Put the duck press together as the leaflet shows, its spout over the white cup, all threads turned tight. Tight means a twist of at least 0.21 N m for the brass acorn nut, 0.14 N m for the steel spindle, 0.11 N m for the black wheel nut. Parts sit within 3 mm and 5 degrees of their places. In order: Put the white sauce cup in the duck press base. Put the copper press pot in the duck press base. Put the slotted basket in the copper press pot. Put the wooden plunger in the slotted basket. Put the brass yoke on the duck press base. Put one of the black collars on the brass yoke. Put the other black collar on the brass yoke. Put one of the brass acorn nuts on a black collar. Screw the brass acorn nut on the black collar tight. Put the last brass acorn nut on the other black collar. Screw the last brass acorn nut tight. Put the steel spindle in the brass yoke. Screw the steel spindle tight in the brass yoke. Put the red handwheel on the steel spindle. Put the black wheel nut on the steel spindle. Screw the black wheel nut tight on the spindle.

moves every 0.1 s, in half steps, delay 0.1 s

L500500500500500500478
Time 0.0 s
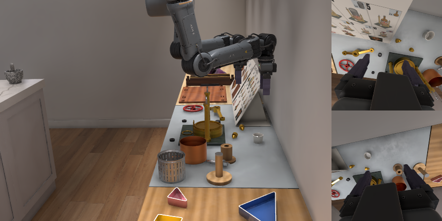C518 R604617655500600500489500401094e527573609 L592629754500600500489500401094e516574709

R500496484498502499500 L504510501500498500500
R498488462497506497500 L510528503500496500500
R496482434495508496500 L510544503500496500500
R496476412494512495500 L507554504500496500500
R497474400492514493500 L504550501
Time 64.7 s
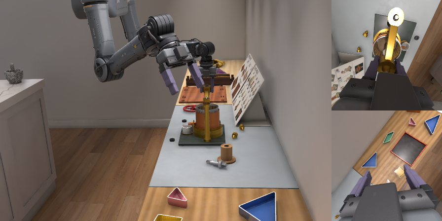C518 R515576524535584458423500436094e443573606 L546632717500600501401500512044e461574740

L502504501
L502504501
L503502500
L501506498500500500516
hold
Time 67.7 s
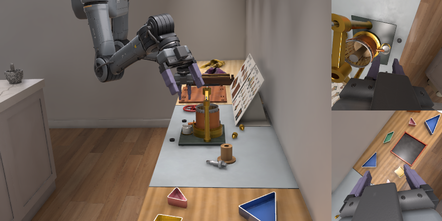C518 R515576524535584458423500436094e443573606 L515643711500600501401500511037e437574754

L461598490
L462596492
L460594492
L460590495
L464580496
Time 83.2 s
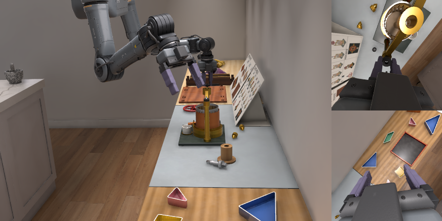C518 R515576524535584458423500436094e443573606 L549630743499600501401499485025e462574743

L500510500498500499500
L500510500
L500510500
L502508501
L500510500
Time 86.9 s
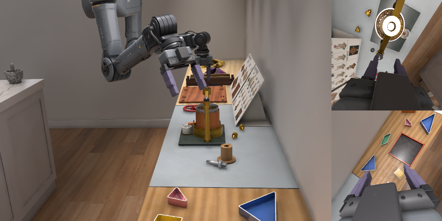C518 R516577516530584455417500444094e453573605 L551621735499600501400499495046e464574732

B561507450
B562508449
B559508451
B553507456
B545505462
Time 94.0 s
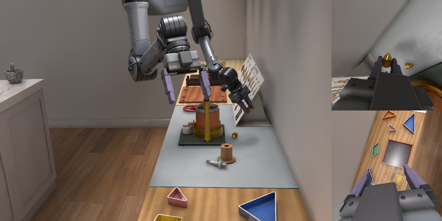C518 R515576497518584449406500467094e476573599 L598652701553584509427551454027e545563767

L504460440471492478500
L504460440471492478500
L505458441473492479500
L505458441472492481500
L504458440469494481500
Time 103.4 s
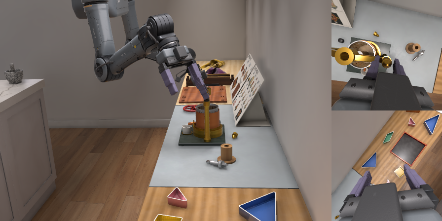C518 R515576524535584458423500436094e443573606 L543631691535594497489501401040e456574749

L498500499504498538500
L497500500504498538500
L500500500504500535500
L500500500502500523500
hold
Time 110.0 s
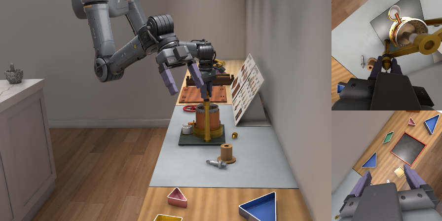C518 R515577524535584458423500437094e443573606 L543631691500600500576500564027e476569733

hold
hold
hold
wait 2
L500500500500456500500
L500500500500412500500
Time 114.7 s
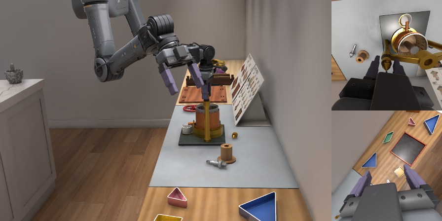C518 R515576524535584458423500436094e443573606 L543631691500600501537500593040e472569726

hold
hold
hold
hold
hold
L500500500500506500500
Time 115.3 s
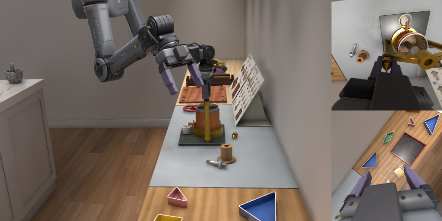C518 R515576524535584458423500436094e443573606 L543631691500600500537500593027e472569726

L500500500500544500500
L500500500500584500500
L500500500500602500500
L500500500499606502500
L500500500499606502500
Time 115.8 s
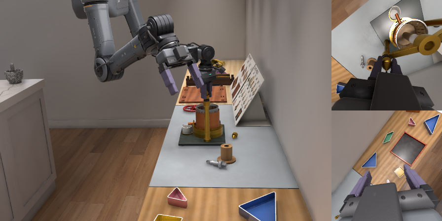C518 R515576524535584458423500436094e443573606 L543631691500600501585500553027e468571731

L500500500500606500500
L500500500500606500500
L500500500499606502500
L500500500500604503500
L500500500502604501500
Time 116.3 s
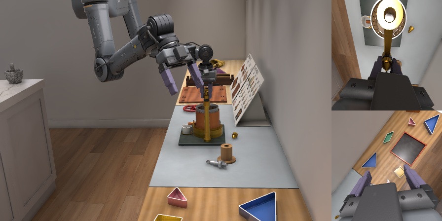C518 R515576524535584458423500436094e443573606 L543631691500600500590500457027e465572734

L500500500500604500500
L500500500500604500500
L500500500502604501500
L500500500502604501500
L500500500502604501500
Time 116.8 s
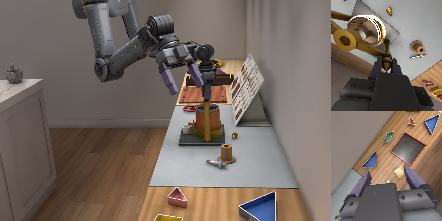C518 R515576524535584458423500436094e443573606 L543631691500600500512500401027e464573735

L499500502502604501500
L499500502502604501500
L499500502502604501500
L499500502502604501500
L499500502502604501500
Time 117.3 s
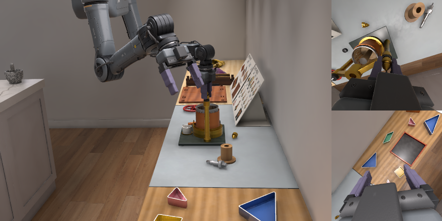C518 R515576523535584458423500436094e443573606 L543631691500600500423500437027e465572735

L499500502502602501500
L499500502502602501500
L499500502502604501500e529492493
L500500500502604501500
L502500501502604501500
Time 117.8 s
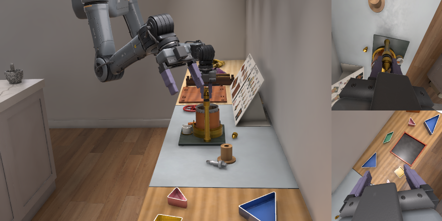C518 R515576524535584458423500437094e443573606 L543631691500600500405500531027e472571734

L502500501499604502500
L502500501499604502500e516494500
L502500501502604501500e503498500
L502500501500604500500e500500500
L502500501500604500500e499502502
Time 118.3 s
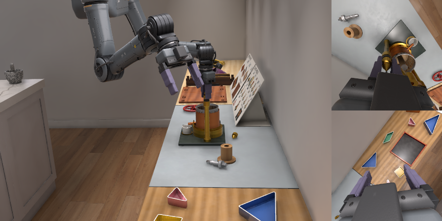C518 R515576524535584458423500436094e443573606 L543631691500600500475500597027e475569733

L502500501500604500500e502500501
L502500501500604500500e502500501
L500500500500604500500e502500501
L500500500500596500513e504500501
L500500500500560500500
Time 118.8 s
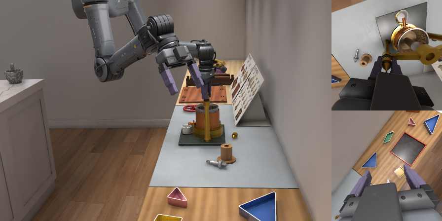C518 R515576524535584458423500436094e443573606 L543632691500600500560500580027e475569734

hold
hold
L500500500500500500500
hold
hold
L500500500500456500500
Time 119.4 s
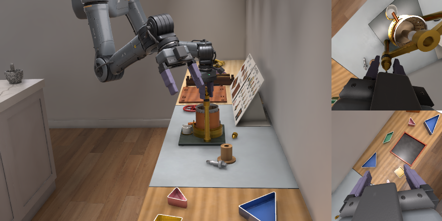C518 R515576524535584458423500436094e443573606 L543631691500600500579500561040e476569734

L500500500500410500500
L498500499500396500500
L500500500500396500500
L500500500501396498500
L500500500501396498500
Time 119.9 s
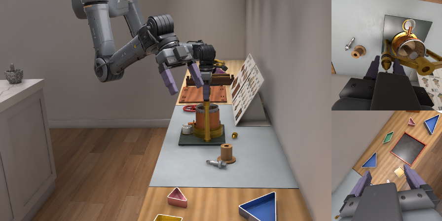C518 R515576524535584458423500436094e443573606 L543631691499600500497500600040e469571733

L500500500501398498500
L500500500501398498500
L499500502501396498500
L499500502501396498500
L500500500500398500500
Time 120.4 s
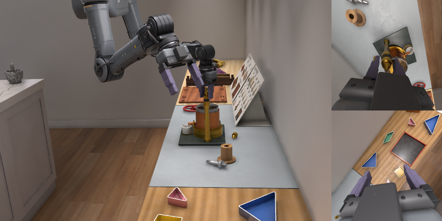C518 R515576524535584458423500436094e443573606 L543631691500600501420499560040e466572735

L501500498498398499500
L500500497501396498500
L500502500501396498500
L502500501500396500500
L499500502500396500500
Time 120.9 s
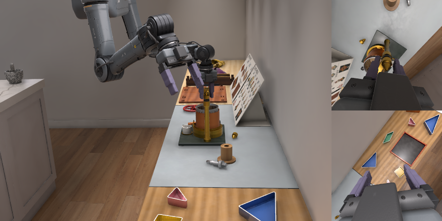C518 R515576524535584458423500436094e443573606 L543632691500600500410500456040e464573735

L500500500501398498500
L500500500501398498500
L500500500500396500500
L500500500500396500500e516494485
L501500498500396500500
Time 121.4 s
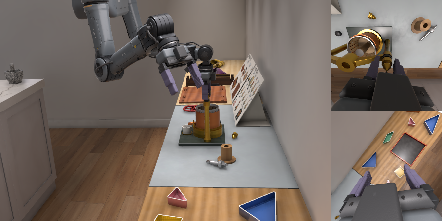C518 R515576524535584458423500436094e443573606 L543632691500600500489500401040e466572733

L501500498500396500500
L500500500502398501500
L500498500503398500500
L501498498501396498500
L500500500501396498500
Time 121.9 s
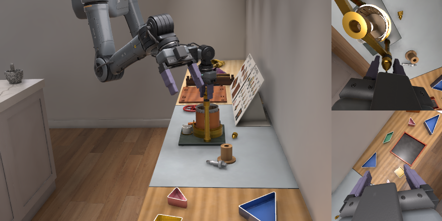C518 R515576524535584458423500436094e443573606 L543631691500600500578500437040e470570728

L500502500500396500500e509494484
L500500500500398500500e503498497
L499500502500396500500e500500503
L502500501500396500500e502500501
L500500500500396500500e500500500
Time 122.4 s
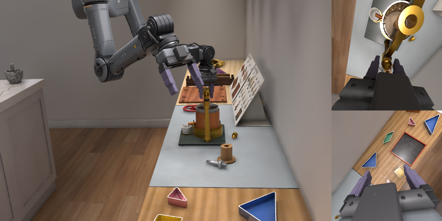C518 R515577524535584458423500436094e443573606 L543632691500600500595500531040e471569726

L500500500501396498500e500500503
L500500500501396498500e499500502
L500500500500404500500e501498498
L500500500500440500500
hold
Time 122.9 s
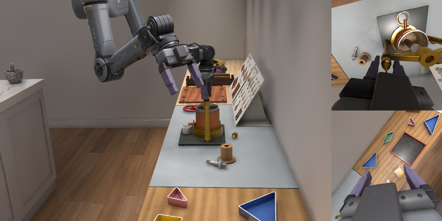C518 R515576524535584458423500436094e443573606 L543632691500600500539500592040e471569726

L500500500
L500500500500500500500
L500500500500500500460
hold
hold
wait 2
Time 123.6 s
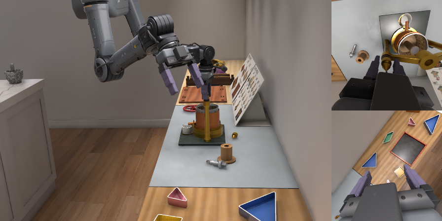C518 R515576524535584458423500436094e443573606 L543632691500600500538500593028e471569726

hold
L500500500500508500500
L502500501500544500500
L502500501500584500500
L502500501500602500500
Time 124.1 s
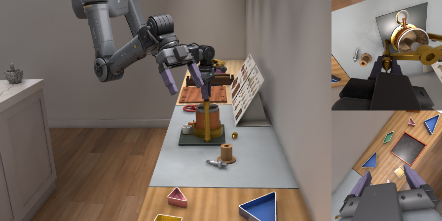C518 R515576524535584458423500436094e443573606 L543632691500600500566500575027e470570728

L500500500500604500500
L500500500500604500500
L500500500500606500500
L500500500499606502500
L500500500500606503500
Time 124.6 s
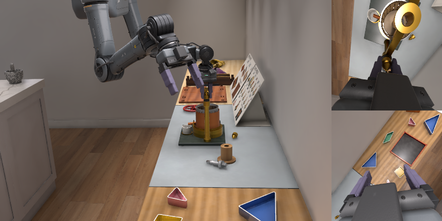C518 R515576524535584458423500436094e443573606 L543632691500600500599500486027e466572733

L500500500502606501500
L500500500500604500500
L500500500499604502500
L500500500499604502500
L500500500500604500500
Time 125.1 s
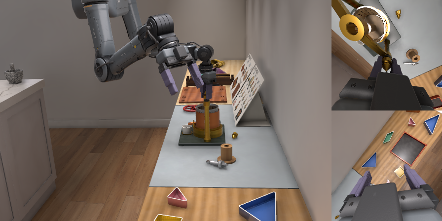C518 R515576524535584458423500436094e443573606 L543632691500600500541500409027e464573735

L500500500500604500500
L500500500500604500500
L500500500500604500500
L500500500500604500500
L500500500500602500500
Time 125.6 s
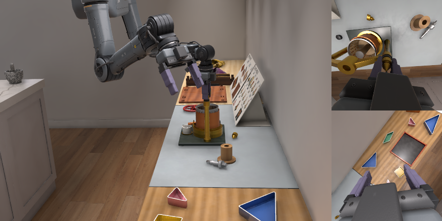C518 R515576524535584458423500436094e443573606 L543632691500600500445500417027e464573735

L500500500502602501500
L500500500502604501500
L500500500500604500500
L502500501500604500500e525492495
L502500501499604502500
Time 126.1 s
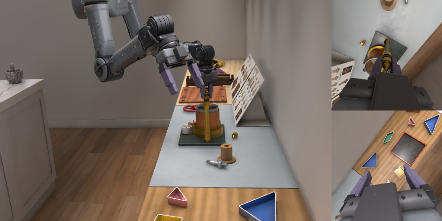C518 R515576524535584458423500436094e443573606 L543632691500600500400500501027e469572734

L502500501500604500500
L502500501502602501500
L502500501502602501500
L502500501500604500500e519494503
L502500501500604500500e506498502
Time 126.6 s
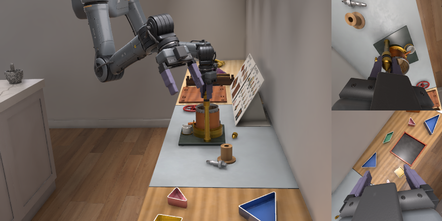C518 R515576523535584458423500436094e443573606 L543632691500600500447500585027e476569734

L502500501500604500500e500500500
L502500501500604500500e498500499
L502500501500604500500e500500500
L502500501500604500500e503498500
L502500501500604500500e500498500
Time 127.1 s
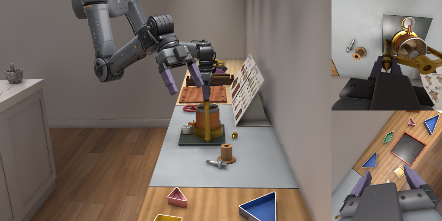C518 R515576524535584458423500436094e443573606 L543632691500600500533500594027e476569734

L502500501500596500513e503498500
L502500501502560501500
hold
L500500500500502500500
hold
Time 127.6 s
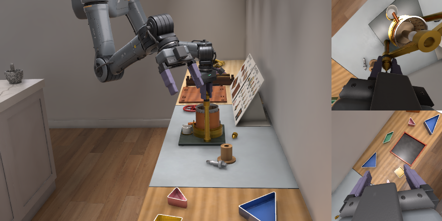C518 R515576524535584458423500436094e443573606 L543632691500600501579500562039e477569734

hold
hold
L500500500
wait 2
L500500500500456500500
L500500500500412500500
L498500499500396500500
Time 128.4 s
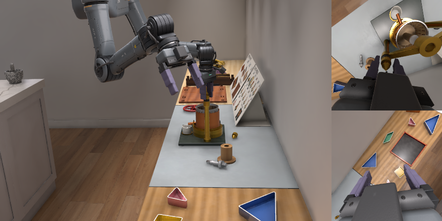C518 R515576524535584458423500436094e443573606 L543632691500600500554500584040e474570733

L500500500501396498500
L502500501501396498500
L499500502501396498500
L500500500501398498500
L500500500501398498500
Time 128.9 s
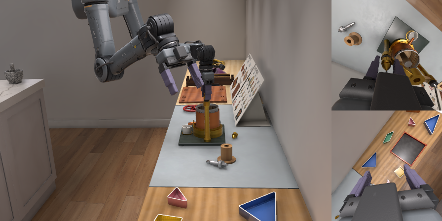C518 R515576524535584458423500436094e443573606 L543632691500600501467499594040e468572734

L500500500500396497500
L500500500498396499500
L500500500500398500500
L501500498501398498500
L500500500501396498500
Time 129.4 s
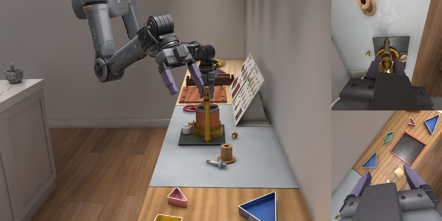C518 R515576524535584458423500436094e443573606 L543632691500600500401500514040e464573735

L499500502500396500500
L500500500500396500500
L498500499500398500500
L500500500501398498500
L500500500501396498500
